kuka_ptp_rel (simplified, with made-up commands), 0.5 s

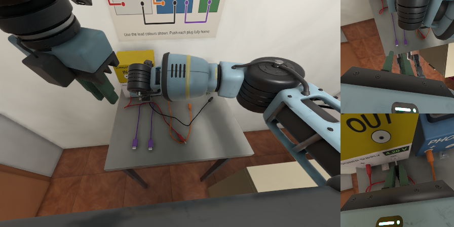R joints 120 2 -97 79 -125 76 -97, 627 55 41, 57 1 -82, 1 -100 0, 11. L joints 141 34 -74 119 108 -101 64, 408 110 251, 16 -6 -99, -41 -91 -1, 21. Torso joints 331. Base. Head -5 52. Camera 213 -7 425, 61 -5 -79, -9 -100 0

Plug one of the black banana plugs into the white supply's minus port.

R: PTP_REL {A1 -0.27, A2 -1.29, A3 0.00, A4 -4.82, A5 0.24, A6 -2.01, A7 -2.87}
R: GRIP(0.4)
L: PTP_REL {A1 -0.10, A2 0.01, A3 -0.07, A4 -0.17, A5 -0.10, A6 0.01, A7 -0.21}
